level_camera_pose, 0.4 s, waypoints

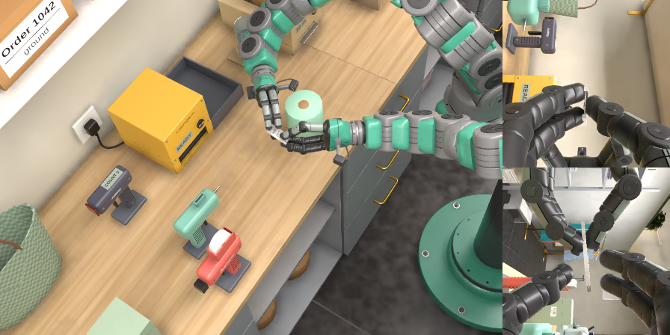R -111 1272 867, 15 -1 -99, 6 -100 2, 22, tips 0 -20 145, 12 19 147, -12 19 147. L -79 1274 838, -100 -7 -4, 7 -100 2, 0, tips 0 7 145, 12 -8 146, -12 -8 146. Camera 1516, -11 85 51, 99 13 0
R472818467515499401506400502022t500500500i500500500m500500500 L480818460400493496507400502000t500500500i500500500m500500500

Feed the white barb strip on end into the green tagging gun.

R472818467514499401506400502013t500505500i500495500m500495500 Lt500480489i500517492m500515492
